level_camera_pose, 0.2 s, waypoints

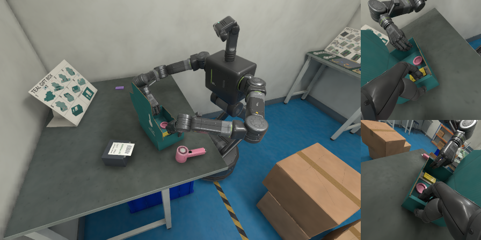R -142 709 839, 11 99 7, 55 0 -83, 13, tips 16 28 125, 23 56 126, 4 57 125, -13 57 121, -27 57 109. L -3 702 634, 10 99 7, 58 -1 -82, 13, tips 15 -36 124, 23 -64 124, 7 -64 124, -10 -42 56, -22 -42 51. Base. Camera 1569, 1 68 73, 100 -2 0
R464677460511599507555500417013t500500500i500500500m500500500r500500500l500500500 L499676409510599507558499418013t500500500i500500500m500500500r500500500l500500500 B500500500

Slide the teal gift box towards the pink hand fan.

R464677459511599507555500417037t500487500i499517500m500515500r500514501l500514500 L499675409510599507558499419043t500519500i500485501m500485501r500501503l501503504
